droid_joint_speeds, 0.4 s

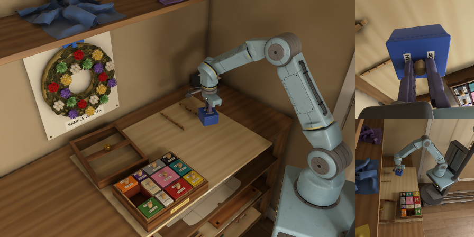R joints 29 35 11 94 -25 61 102, 558 -201 173, -1 0 -100, -72 70 1, 14. Torso joints 531. Camera 243 956 1015, 29 -74 -60, -93 -37 0

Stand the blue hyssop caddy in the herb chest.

[-0.49, -0.01, 0.03, 0.02, 0.01, -0.03, 0.29, 1.00, 0.000]
